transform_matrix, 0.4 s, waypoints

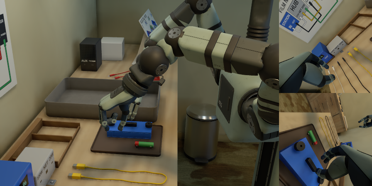R 448 -60 84, 31 -6 -95, 15 99 -1, 25, tips 12 21 104, 20 58 105, 5 58 105, -8 34 56. L 498 270 221, 0 0 -100, -100 0 0, 11, tips 13 -23 104, 13 -56 105, 5 -37 62, -8 -34 56. Base. Camera 470 987 630, -5 -91 -40, -100 5 1
right matrix: -0.940 0.150 0.307 0.448 0.140 0.989 -0.056 -0.060 -0.312 -0.010 -0.950 0.084; gripper: 0.025; thumb: 0.012 0.021 0.104; index: 0.020 0.058 0.105; middle: 0.005 0.058 0.105; ring: -0.008 0.034 0.056
left matrix: 0.000 -1.000 -0.002 0.498 -1.000 0.000 0.001 0.270 -0.001 0.002 -1.000 0.221; gripper: 0.011; thumb: 0.013 -0.023 0.104; index: 0.013 -0.056 0.105; middle: 0.005 -0.037 0.062; ring: -0.008 -0.034 0.056
base: 0.000 0.000 0.000

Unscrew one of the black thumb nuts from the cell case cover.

right matrix: -0.932 0.206 0.297 0.446 0.199 0.979 -0.053 -0.060 -0.301 0.010 -0.953 0.083; gripper: 0.026; thumb: 0.013 0.019 0.104; index: 0.020 0.060 0.105; middle: 0.005 0.060 0.105; ring: -0.009 0.034 0.055
left matrix: 0.000 -1.000 -0.002 0.499 -1.000 0.000 0.000 0.270 0.000 0.002 -1.000 0.221; index: 0.012 -0.057 0.106
